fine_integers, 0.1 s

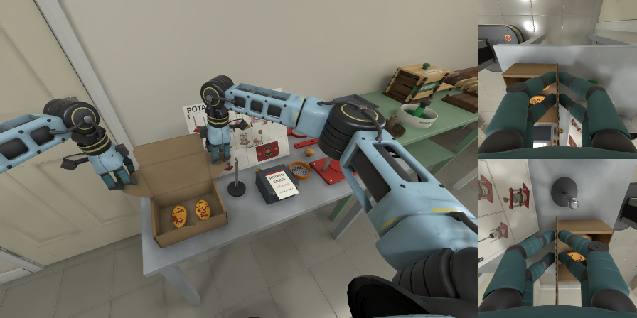R 568 -133 179, 0 8 -100, -100 0 0, 2, tips 19 -10 131, 19 8 131, -19 8 131, -19 -9 131. L 569 139 179, 0 -9 -100, 100 0 0, 0, tips 19 6 131, 19 -7 131, -19 -6 130, -19 8 129. Base. Head -22 44. Camera 131 -31 604, 66 -27 -70, -37 -93 0
56787,-13288,17927,-21744,21806,916,188,1864,-963,13084,1857,846,13134,-1857,799,13138,-1857,-925,13134,56866,13882,17940,21796,21745,-955,0,1858,647,13060,1857,-708,13080,-1857,-610,13018,-1857,779,12945,0,0,0,-3832,7678

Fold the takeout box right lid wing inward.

56612,-13265,17860,-21259,22272,907,0,1864,-563,13084,1857,473,13129,-1857,699,13138,-1857,-1109,13113,56692,13894,17973,21313,22211,-945,0,1858,-553,12457,1857,1159,12071,-1857,1003,12131,-1857,-625,12279,9,-9,0,-3826,7678
